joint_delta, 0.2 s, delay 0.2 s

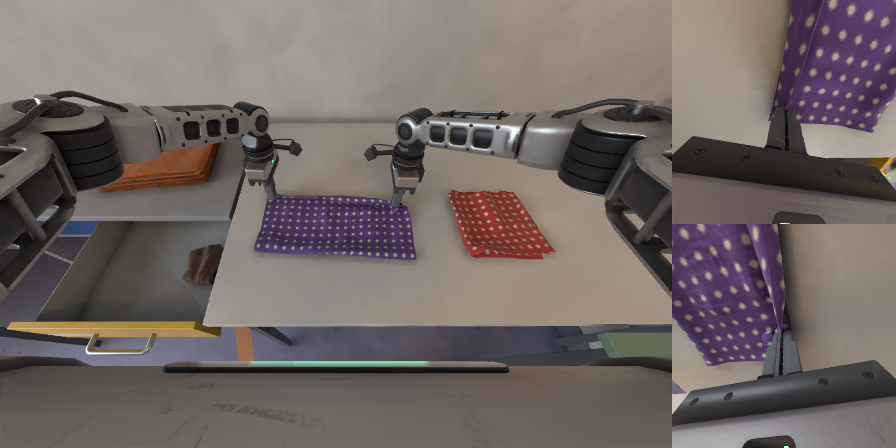R joints 76 23 -104 62 93 -74 -47, 502 -163 825, -15 0 -99, 99 -7 -15, 2. L joints 77 20 -107 53 98 -73 -62, 528 179 825, -14 -1 -99, -99 7 14, 2. Torso joints 464. Base. Head 0 57. Camera 109 0 1323, 54 0 -84, 0 -100 0

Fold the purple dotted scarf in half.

R498495502488501499492515 L497497501493501498496513 B500500500
